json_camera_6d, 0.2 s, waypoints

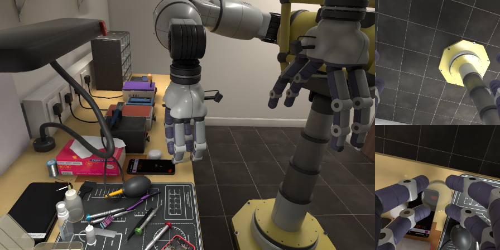R -15 85 779, -4 88 48, 28 47 -84, 28, tips 30 -27 234, 29 27 234, -29 26 234, -29 -26 234. L 320 -19 639, -5 89 46, -31 -45 84, 202, tips 29 117 235, 29 -117 234, -29 -117 234, -29 117 234. Camera 521, 6 -89 -46
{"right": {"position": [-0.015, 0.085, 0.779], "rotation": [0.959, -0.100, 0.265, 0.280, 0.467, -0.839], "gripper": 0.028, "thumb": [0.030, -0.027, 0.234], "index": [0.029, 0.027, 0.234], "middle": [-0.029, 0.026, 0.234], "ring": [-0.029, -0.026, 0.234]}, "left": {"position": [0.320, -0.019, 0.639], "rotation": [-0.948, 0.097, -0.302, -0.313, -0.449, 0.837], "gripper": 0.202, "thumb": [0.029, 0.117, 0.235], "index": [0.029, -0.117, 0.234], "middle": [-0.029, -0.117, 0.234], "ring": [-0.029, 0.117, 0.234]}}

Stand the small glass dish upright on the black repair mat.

{"right": {"position": [-0.014, 0.110, 0.732], "rotation": [0.966, -0.066, 0.250, 0.252, 0.455, -0.854], "gripper": 0.013, "thumb": [0.029, -0.023, 0.233], "index": [0.029, 0.023, 0.233], "middle": [-0.029, 0.022, 0.233], "ring": [-0.029, -0.022, 0.232]}, "left": {"position": [0.320, -0.019, 0.640], "rotation": [-0.948, 0.095, -0.303, -0.312, -0.452, 0.835], "gripper": 0.202, "thumb": [0.029, 0.117, 0.235], "index": [0.029, -0.117, 0.234], "middle": [-0.029, -0.117, 0.234], "ring": [-0.029, 0.117, 0.234]}}
